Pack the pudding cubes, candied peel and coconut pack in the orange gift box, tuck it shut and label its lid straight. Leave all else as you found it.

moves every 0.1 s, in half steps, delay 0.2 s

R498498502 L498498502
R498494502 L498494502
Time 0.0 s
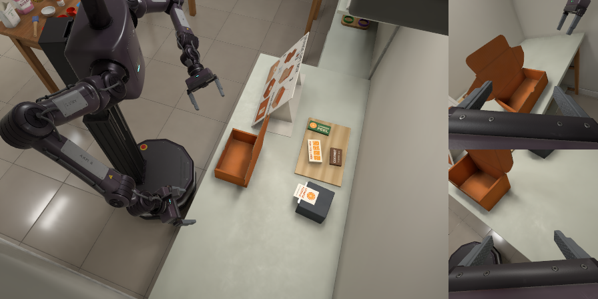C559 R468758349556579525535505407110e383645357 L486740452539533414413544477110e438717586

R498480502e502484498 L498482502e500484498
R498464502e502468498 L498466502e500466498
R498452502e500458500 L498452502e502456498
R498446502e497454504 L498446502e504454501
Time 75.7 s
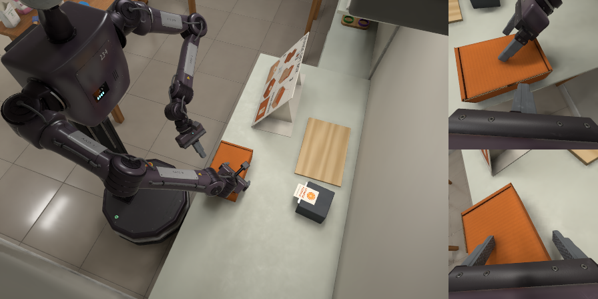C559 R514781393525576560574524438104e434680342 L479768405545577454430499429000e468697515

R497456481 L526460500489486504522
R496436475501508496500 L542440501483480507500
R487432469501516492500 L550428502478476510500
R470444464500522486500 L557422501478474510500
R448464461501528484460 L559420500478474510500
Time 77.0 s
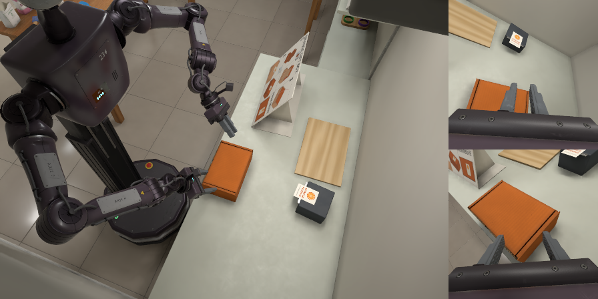C559 R479776381568566533537509407064e398682309 L511725406555565448475453415022e470689519

R407552496495526495460e443566513
R405550486494526497465e440562516 L498498502
R408544478494524497500e447550515
R417536474494522497500e444542517
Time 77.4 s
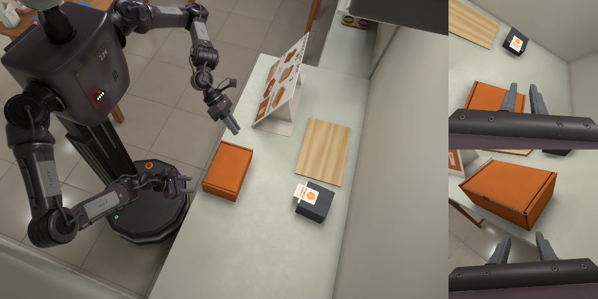C559 R462786380574564519521505402030e385696311 L512724406556565449477453415022e470689519

R435526477494520499500e455532515
R454516484496516499500
R477508494498508500500
R492502499
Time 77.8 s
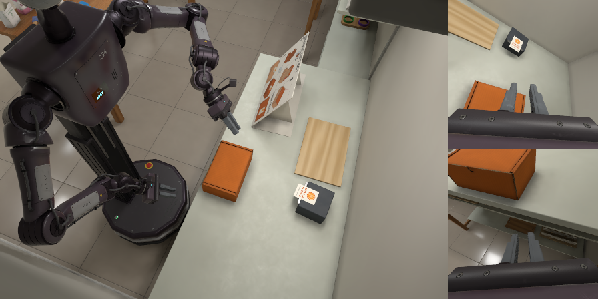C559 R444794375577564503504500400016e375703314 L512724406556565449477453415022e470689519

hold
hold
hold
hold
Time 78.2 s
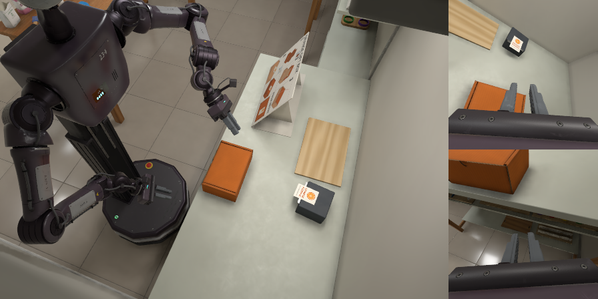C559 R444794374576564502503500400016e375704315 L512724406556565449477453415022e470689519

R500498502
R503500505 L500498502
hold
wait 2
L498500502
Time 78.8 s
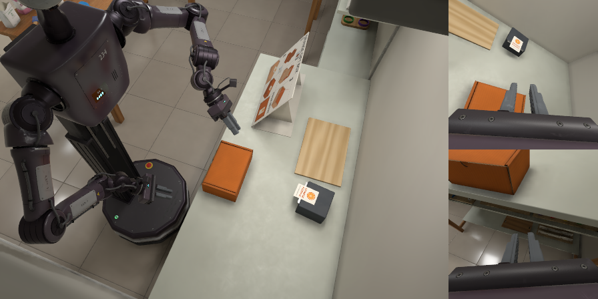C559 R444794375577564502503500400016e375704315 L512724406556565449477453415022e470689519

R498506500e500508500 L498508502e502504502
R498522500e500524500 L496524501e502520500
R498540500e502538500 L498538500e500536500
R498548502e504544503 L498546500e498542502
R498544502e504542503 L498544500e498540502
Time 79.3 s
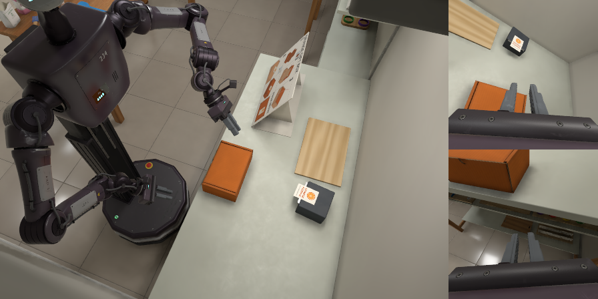C559 R444798375577564502503500400016e375709315 L512728406556565449477453415022e470693519

R498536500e502538500 L498536502e500538500
R500530500e501534496 L498528502e502538498
R500518502e499528494 L498518500e505532497
L498506500
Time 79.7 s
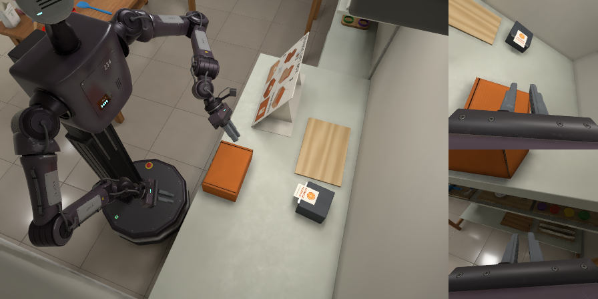C559 R444808375577564502503500400016e376717315 L512738406556565449477453415022e470701519

hold
R498500500
hold
hold
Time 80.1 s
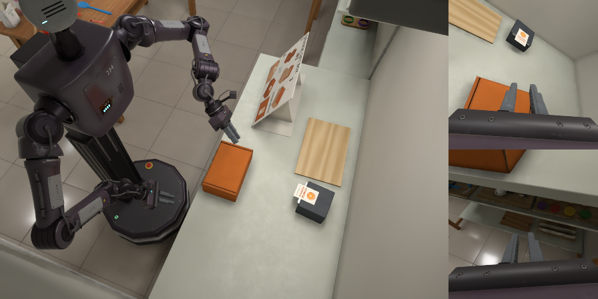C559 R444809375577564502503500400016e375719315 L512739406556565449477453415022e470703519

L514512492494494501500
L529524485487488504500
L542534477485482508500
L551538472480478509500
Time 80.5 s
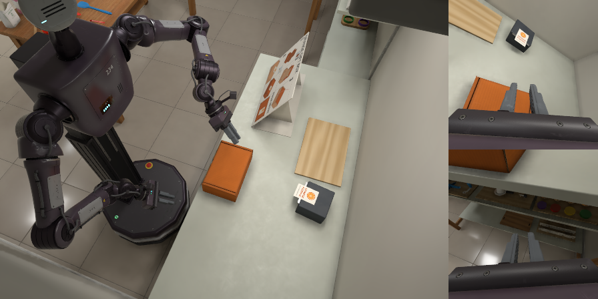C559 R444809375577564502503500400016e375719315 L514741405557564448480450416022e470705518

L556542471478476510500
L556542471478474510500
L556540469476474508500
L558540467476476508500
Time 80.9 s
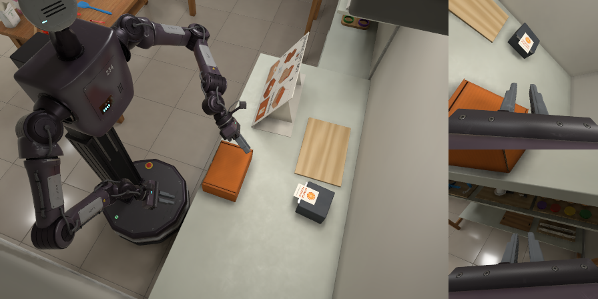C559 R444809375576564502503500400016e375719315 L526750399561561449498437422022e470712511

L558538467478476510500
L556538467478474510500
L552538466476474508500
L550540468476476508500
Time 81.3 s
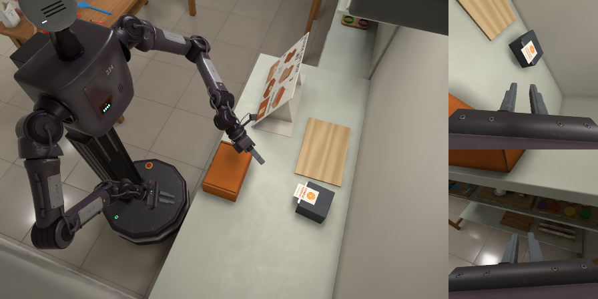C559 R444809375576564502503500400016e375719315 L541760390566557452520425437022e471719500

R498498502 L548540470478476510500
L543538471478474510500
L541534473476474508500
L540530478478476508500
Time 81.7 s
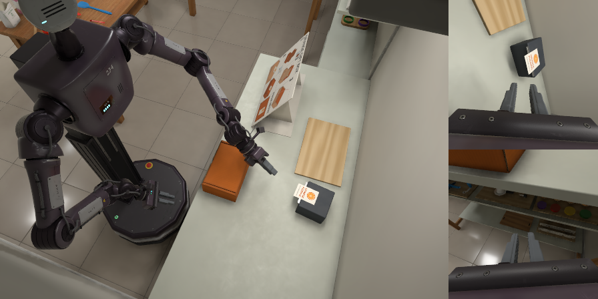C559 R444809375576564502503500400016e375719315 L551769384570555455534418453022e470724486

L533520483483480507500
L522510488487486506500
L511504494491492503500
hold
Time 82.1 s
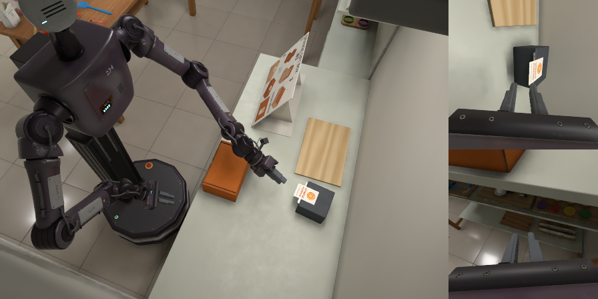C559 R444809375576564502503500400016e375719315 L560775379574553459546415473022e469726475

hold
hold
hold
hold
L500496502
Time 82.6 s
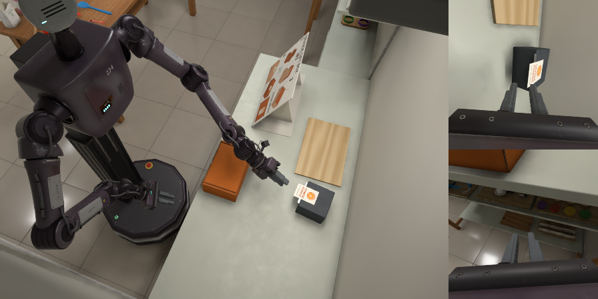C559 R444809375576564502503500400016e375719315 L560776379575553459546415475022e469726474

L502496502
hold
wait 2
L511504498
L526510492
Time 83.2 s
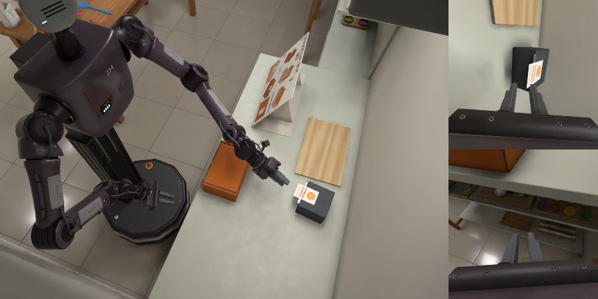C559 R444809375577564502503500400016e375719315 L561775379575553459546415475022e469726474

L535512488
L537512488
L530508489
L526504488
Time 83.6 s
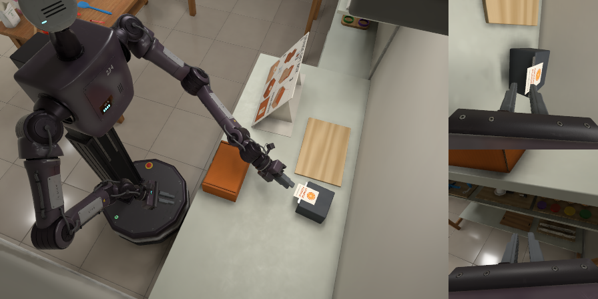C559 R444809375576564502503500400016e375719315 L568778376575553459546415475022e470722465

L524500490
L520498491
hold
hold
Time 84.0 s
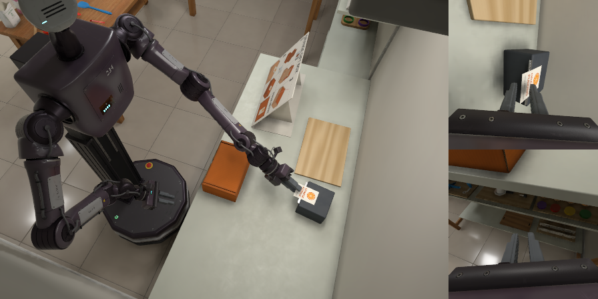C559 R444809375577564502503500400016e375719315 L574779373574553459546415475022e471717453

L497498506
L497496504500500500478
hold
hold
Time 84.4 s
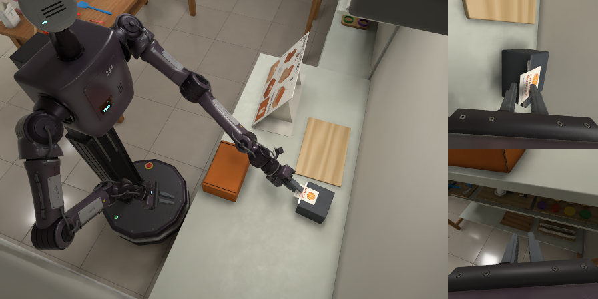C559 R444809375577564502503500400016e375719315 L574779373574553459546415475022e471716452

hold
hold
hold
L497498506
hold
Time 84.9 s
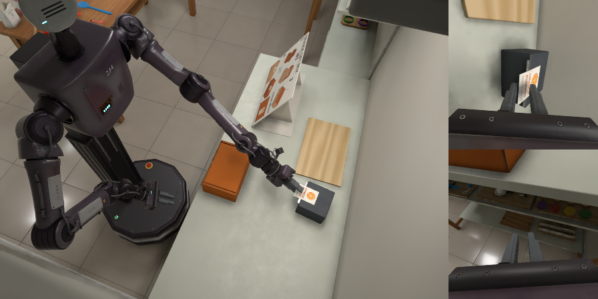C559 R444809375577564502503500400016e375719315 L574779373575553459546415475005e471716452

hold
hold
R517484509495500495500 L495494507
R535466518490498490500 L495474507
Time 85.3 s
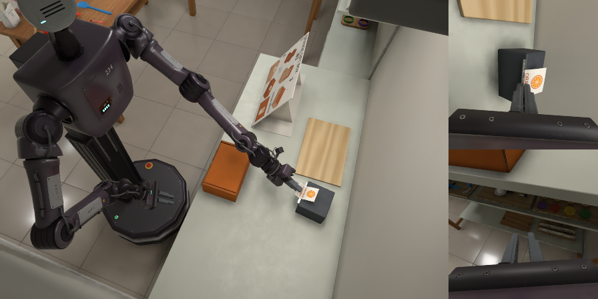C559 R444809375577564502503500400016e375719315 L574778372575551459545414476000e471716452

R551448535488498486500 L497448506
R560436551487498484500 L493438507
R563430559486496485500 L473444530500498502500
R563430561488496488500 L452456555499496504500
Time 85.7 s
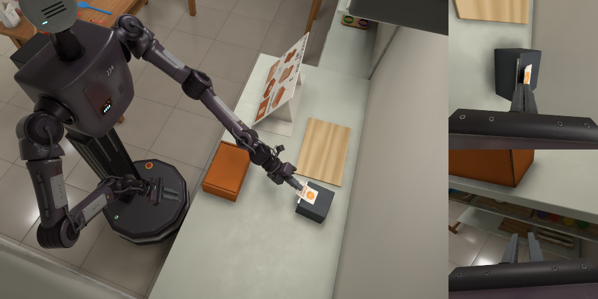C559 R455799381582557498504491400016e381723319 L574769373575553459546415475000e473717461

R565428562490496488500e555516532 L440462569502496502500
R565428560490494488500e559510532 L437462572502496502500
R565426558492494488500e555506534 L435464572e484510593
R564424553491494490500e553502533 L437462570500498502500
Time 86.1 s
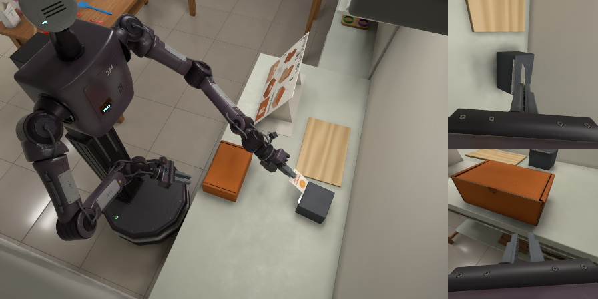C559 R467786393587550497506484402016e392727326 L563761385575554462549416475000e471723483

R562422551491494492500e554496529 L435462572500498502500
R563420547491492490500e557486524 L435462572502498502500
R566420544491490490500e569462514 L435464572502498502500
R567418536493490493500e571440500 L435464572502498502500
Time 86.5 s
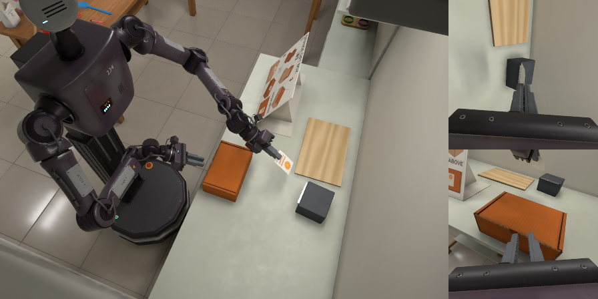C559 R482769405590544498510477403016e404726333 L549753400574556463550417476000e465724503

R567416526493488495500e539448484 L435466572
R565416513492484497500e498476473 L435466570502500502500
R557428489494478499500 L439468563
R546440467496476501500 L446472556502498502500
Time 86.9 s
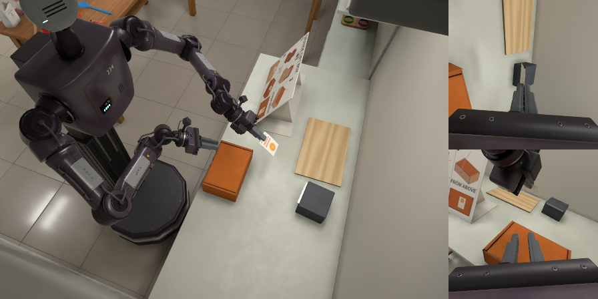C559 R500749412592539505518469407016e414716331 L534744418574557464552418475000e457720520

R529466446497472508500 L456478543
R510496427500468512500 L468484533
R490528417503466519500 L480492521500500502500
R475550421502466523500
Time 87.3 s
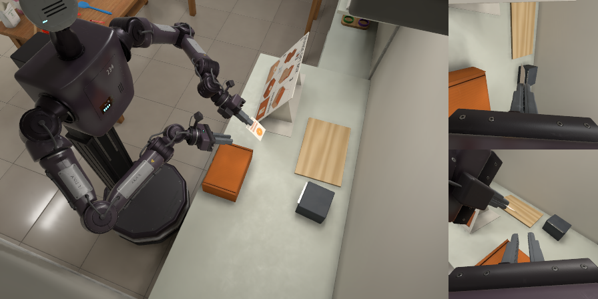C559 R507741402588543522537468413016e401715320 L524739429574558465552418475000e452715529

R469560432504468523500 L498498502
R465564443504468523500
R467560454504470523500
R472552465504470523500
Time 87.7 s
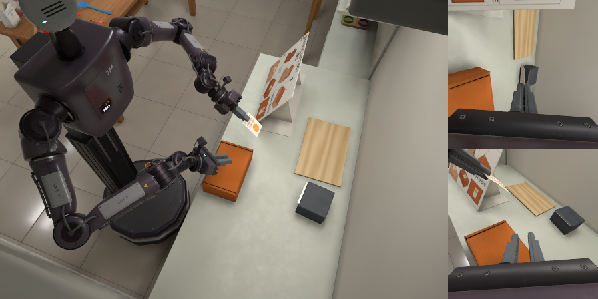C559 R503751388574554540559477423016e391709312 L523739430573558465553419475000e451714531

R480542476504470523500
R490530486504470523500
R497514493503474519500
R504498499502480514500
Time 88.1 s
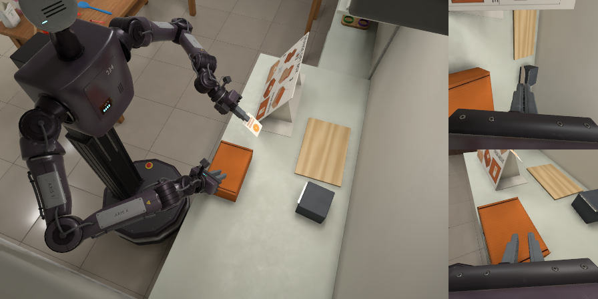C559 R498762381552563557578491438016e395705311 L523739430573558465553419475000e451714531

R504494501500486510500
hold
hold
hold
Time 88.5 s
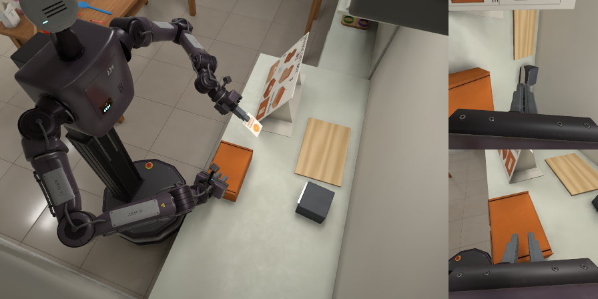C559 R499763381538567564586500449016e402703313 L523739430573558465553419475000e451714531

R498498500
hold
R498498500 L498500500
hold
hold
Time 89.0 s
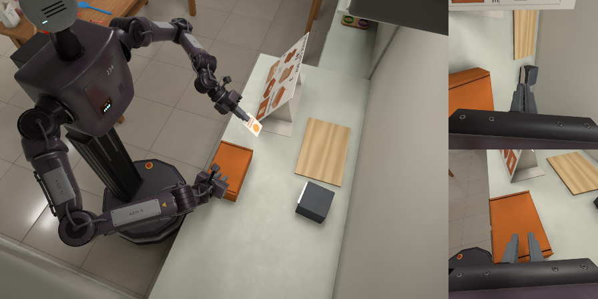C559 R499762381538567564586500449016e402703313 L523739430573558465553419475000e451714531

hold
R498494500e506492503 L496492499e503498494
R498480500e506480503 L496478499e503484494
R498462500e504466503 L498462500e503470494
R496452499e504458501 L498452502e503466492
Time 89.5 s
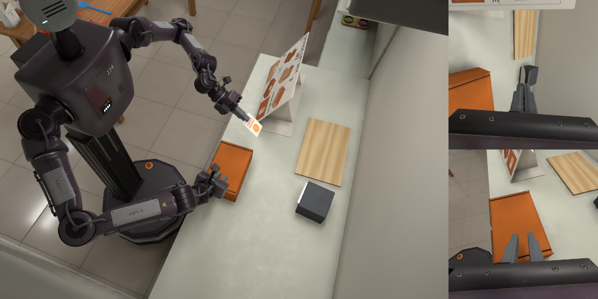C559 R499761381538567564586500449016e402701313 L523738430573559465553419475000e451712531

R496450499e504456501 L498450502e506468491
R498456500e506460503 L498456500e503468492
R498464500e505462505 L498464500e501464496
R498476500e505468505 L498476500e500462500
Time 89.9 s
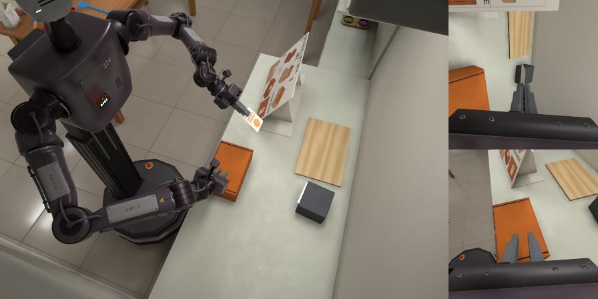C559 R499751381538567564586500449016e402691313 L523728430573558465553419475000e452704530

hold
hold
hold
hold
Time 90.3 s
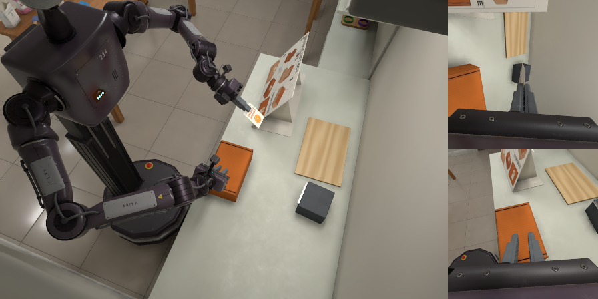C559 R499748380538567564586500449016e402687313 L523724430573559465553419475000e452699531

hold
R498510502502500500500 L488512488
R498526502 L480530472498500498500
R500540502 L473548457497500495500
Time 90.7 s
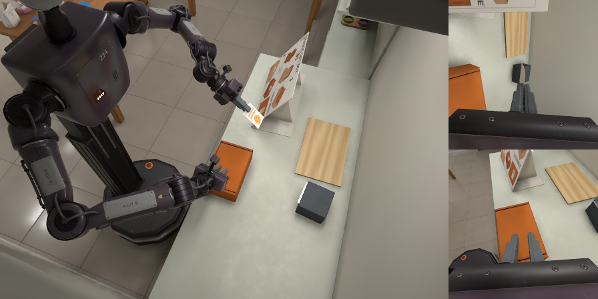C559 R499748380538567564586500449016e402688313 L523724429573558465553419475000e451699530

R502546502 L467560446495498495500
R500540500 L459568442
R498530500 L454570439498498500500
R498514500 L448566436500496502500
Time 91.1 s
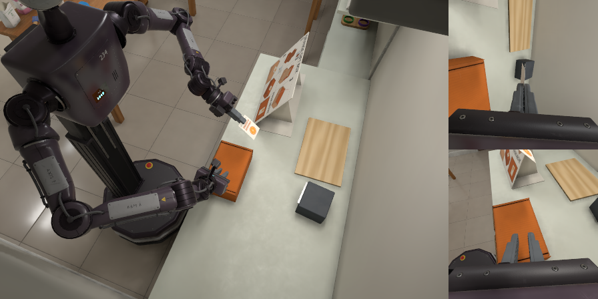C559 R499757381537567564586500449016e403691316 L517736419575556464552417478000e454703525

L444562434503494505500
L448560434507494509500
L456558438508492512500
L467552456508492512500
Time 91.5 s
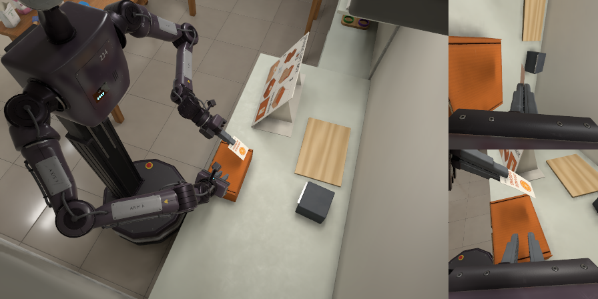C559 R499760381538567564586500449016e403692316 L505753403573560468556420478000e460712507

R498498502 L480540476506494511500
L489524492
hold
L497498504500500502500
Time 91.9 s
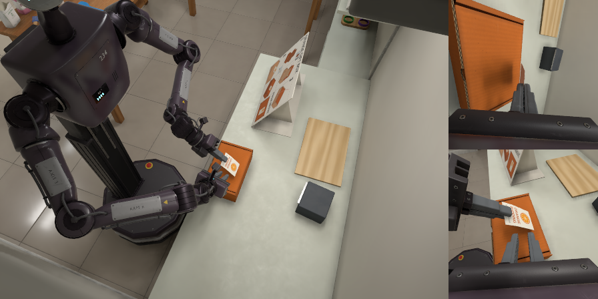C559 R499760381538567564586500449016e403692316 L501762396570567474562425476000e459717497

hold
hold
L498510502
L496520501500498498500
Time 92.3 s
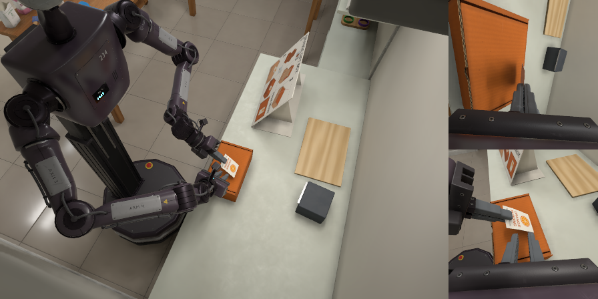C559 R499760381538567564586500449016e403692316 L501762396569567474563426476000e459717497

L494522501
R499500504 L494520501
R507512517 L489522504
R515526531 L483522507
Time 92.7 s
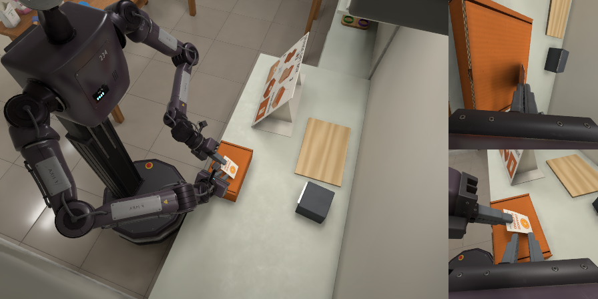C559 R499760381538567564586500449016e403692316 L500766396570567475563426477000e458718496

R521536542 L483522507
R524542549 L485522508
R523542544 L489524506
R517538533 L491522503
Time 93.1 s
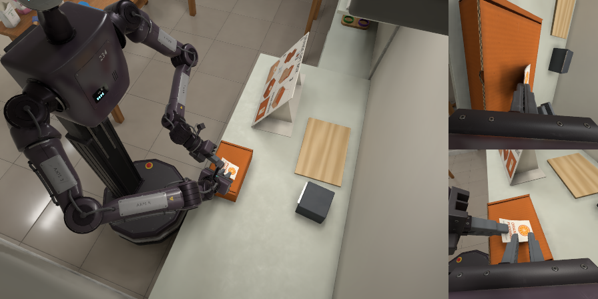C559 R504768389537567565586501449016e410696323 L497772397570567475563426477000e458718496

R510532522 L494512501
R506526513
R501522506
R497518504 L498498500500500500513
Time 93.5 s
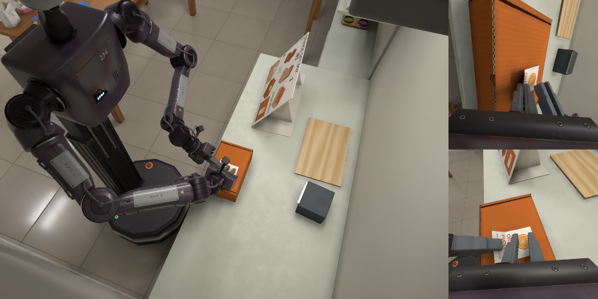C559 R508775395537567564586500449016e414699330 L496776398570567475563426477000e457719495

R498508502
hold
hold
hold
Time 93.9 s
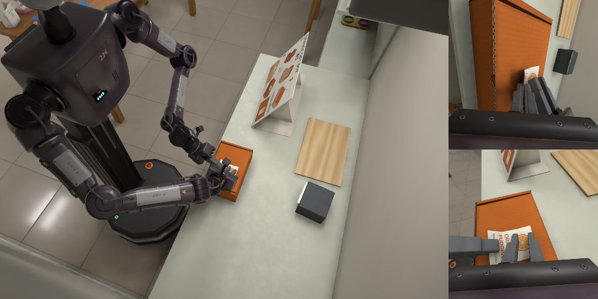C559 R508777395538566564586500449016e415700331 L496776398570567475563426477000e457719495

hold
L494496501
L485486506
L472474511
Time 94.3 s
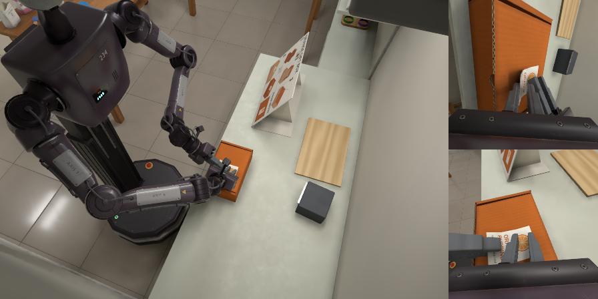C559 R508778395538566564586500449016e415700331 L496775398570567475563426477013e457719495

L466466523
R494502501 L462460532
R487502504 L458454544
R479502507 L457454550500500500540e558446483
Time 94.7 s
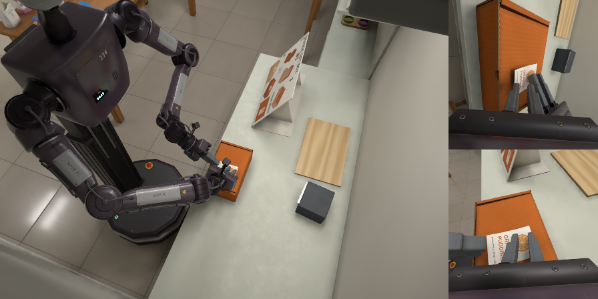C559 R508778395538567564586500449016e415700331 L490770401570567475563426477013e462715497

R477502506 L462462542500500500540e579424455
R481502505 L470470531502500500540e588398434
R485500506 L477474529502500500540e576386426
R483502505 L481476531502498498540e554396434
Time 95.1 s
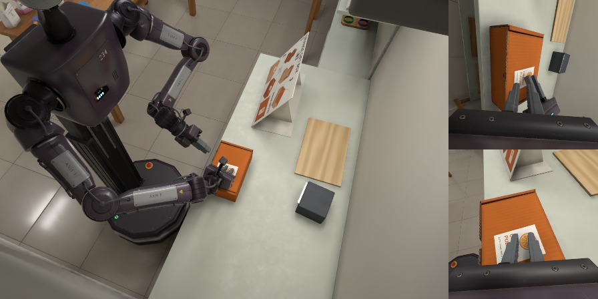C559 R504778397538567564586500449016e412701329 L481760411569567474563426477013e478698488

R477502506 L481476531502498498540e532420465
R470502507 L482478525502498500540e518448503
R472502509 L485488516500498500530e505480517
R478502508 Le499504516
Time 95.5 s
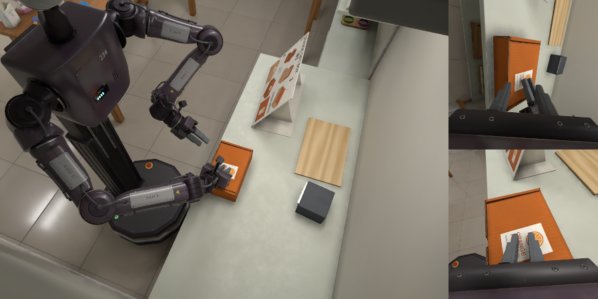C559 R500778398538566564586500449016e409702327 L479756417570567475562426476053e487678478

hold
L496500499
hold
R496500499
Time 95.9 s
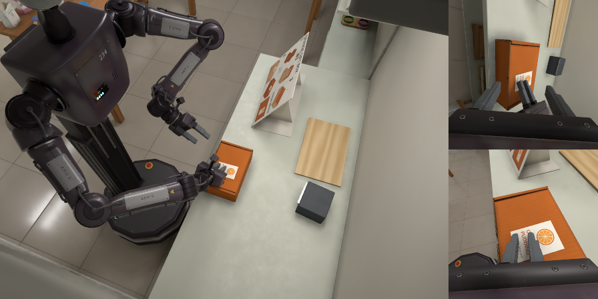C559 R497778399538566564586500449016e407702326 L478755418570567475563426477080e487677479

hold
hold
hold
hold
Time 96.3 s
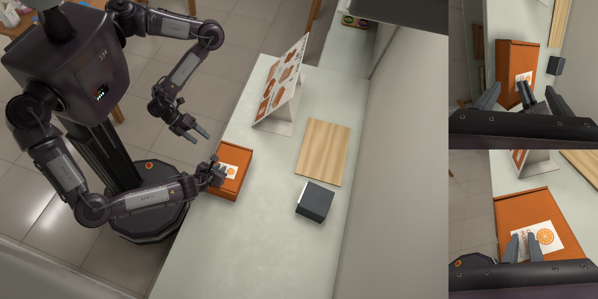C559 R497778399538567564586500449016e407702326 L478755418570567475563426477080e487677479

hold
hold
L493498503
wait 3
R498484500
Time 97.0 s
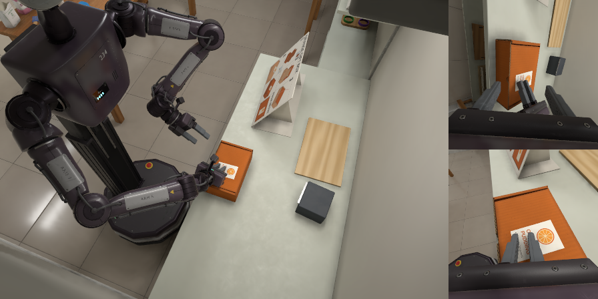C559 R497778399538567564586500449016e407702326 L478755418570567475563426477080e487677478

R494464499500500500540
R487444496500500500540
R477434492500500500540
R473430489500500500540
R471434491500500500540
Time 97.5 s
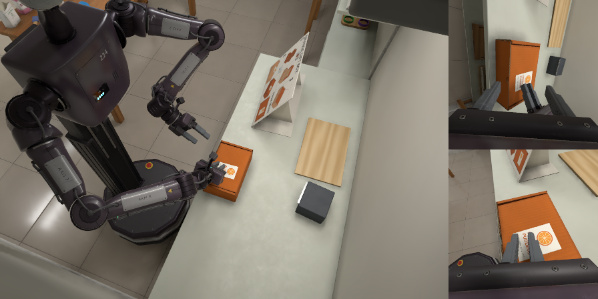C559 R494768398538567564586500449035e404698321 L478755418570567475563426477080e487677478

R477448494500500500531
R485466495
R492482499
hold
